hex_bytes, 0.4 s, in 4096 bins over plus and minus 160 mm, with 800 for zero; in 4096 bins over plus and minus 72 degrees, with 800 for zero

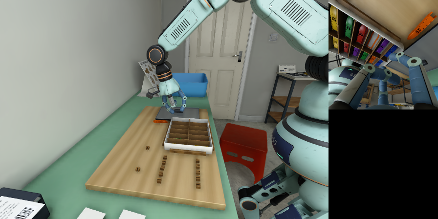R 50 274 634, 30 95 -1, 13 -3 99, 35, tips 0 27 106, 21 12 146, -22 13 147. Base. Camera 1181, -1 39 92, 100 2 0

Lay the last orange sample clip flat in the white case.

9C294379682C8B0BB3BFC800800800800800800800800800800800800
